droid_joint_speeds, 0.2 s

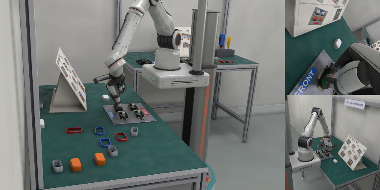R joints -40 40 103 -44 87 107, 418 217 841, -31 2 -95, 5 -100 -4, 0, tips 22 56 176, 22 86 178, 10 64 89, -15 61 79, -31 59 72. Torso joints 568. Base. Camera 859 1889 1459, -31 -90 -31, -95 31 4

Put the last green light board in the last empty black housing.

[-0.10, 0.25, -0.30, -0.27, 0.48, -0.12, 1.00, -0.002, -0.005, 0.004, -0.001, -0.013, 0.000, 0.000, 0.000, 0.000, 0.000, 0.000, 0.000, 0.000, 0.000, 0.000, 0.000, 0.000, 0.000, 0.00]
